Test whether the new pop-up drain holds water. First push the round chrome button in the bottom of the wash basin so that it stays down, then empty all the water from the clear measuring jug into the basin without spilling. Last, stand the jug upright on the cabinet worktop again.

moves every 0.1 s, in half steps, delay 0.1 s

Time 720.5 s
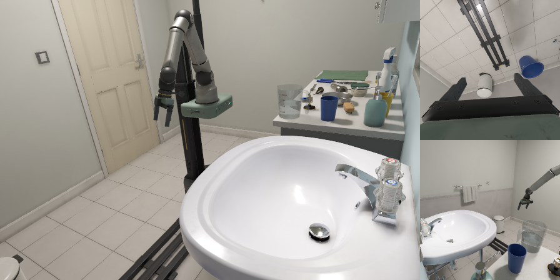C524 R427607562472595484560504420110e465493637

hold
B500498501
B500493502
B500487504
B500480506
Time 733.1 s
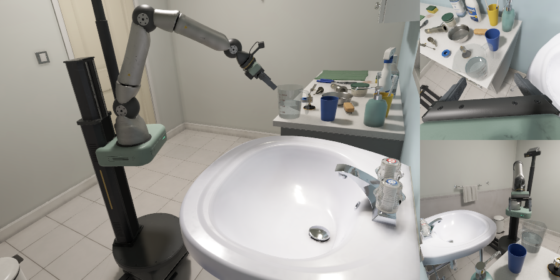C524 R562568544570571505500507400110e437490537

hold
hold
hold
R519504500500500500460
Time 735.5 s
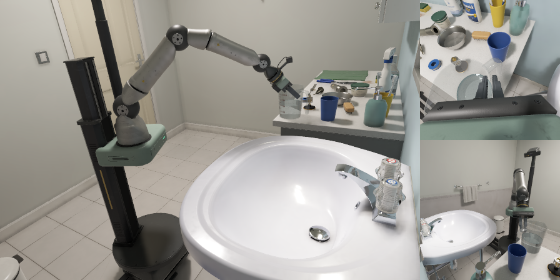C524 R591585547571571505501507400010e466510539

R500482500
R500466500
R501448502
R498442501
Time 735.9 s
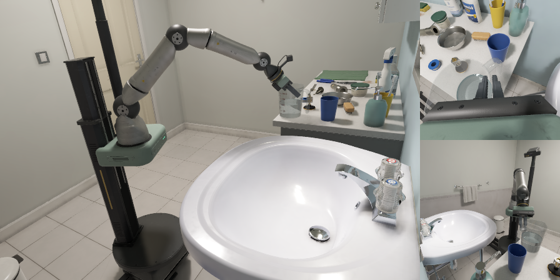C524 R591583547570571505501506400010e465509539

R497450499
R498466501
R501482502
R500492500
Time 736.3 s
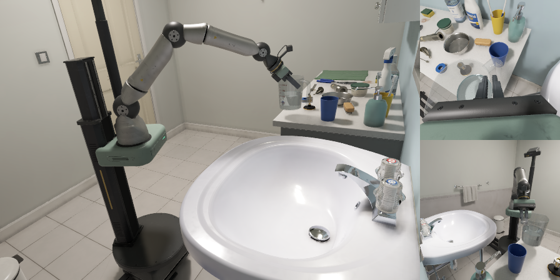C524 R591573547570571505501506400010e462507539

hold
R498496501504500500500
R498496501
hold
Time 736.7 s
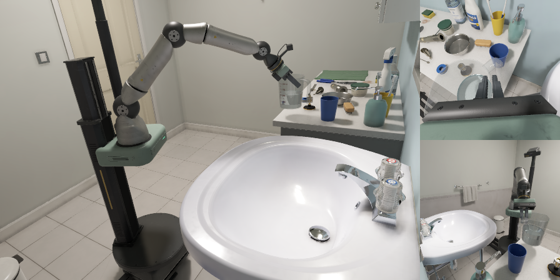C524 R591573547571571505501507400010e462507539

R498496497
R491496482502502499500
R484496458502506499500
R477494434500508500500
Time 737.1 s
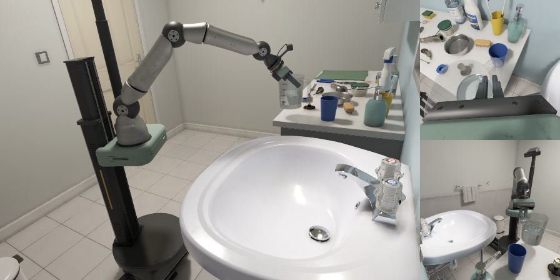C524 R590573545571570505500507400010e462506538

R471494417497510499500
R466492404499512498500
R462494397499514498500
R462492394499514498500
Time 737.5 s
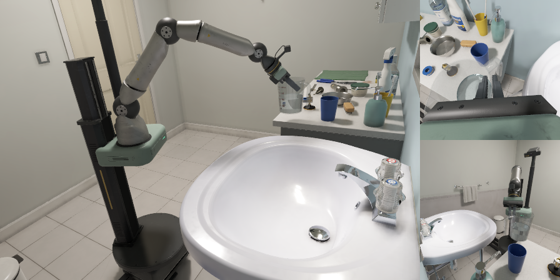C524 R584572528571570498493505400010e457502533

R462494397497514499500
R462494394497514499500
R462494394499514498500
R462492397499514498500
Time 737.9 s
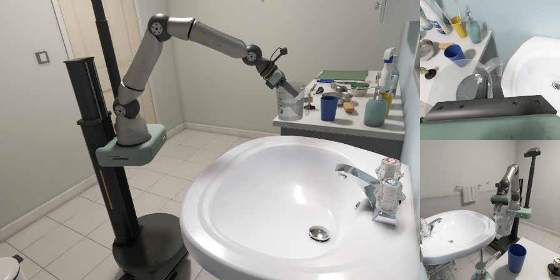C524 R576572504571569488482501402010e451499527

R462492397496514498500
R461492395496514498500
R461494395499514498500
R461492395499514498500
